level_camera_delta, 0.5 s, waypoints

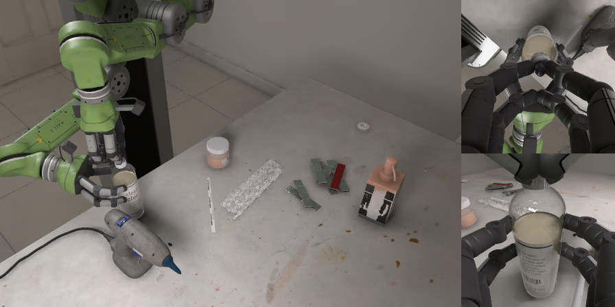R -240 684 691, 98 18 -12, -12 0 -99, 43, tips 18 -29 146, 18 30 146, -18 30 146, -18 -30 146. L -257 600 693, 1 100 0, 0 0 -100, 7, tips 19 12 147, 18 -11 147, -18 -6 146, -18 5 146. Camera 782, 0 65 76, 100 0 0

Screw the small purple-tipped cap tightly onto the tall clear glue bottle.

R499500500500500500485t500523492i500468488m500467489r500533487 L499516501501501501493t500476487i500536478m500531479r500469479
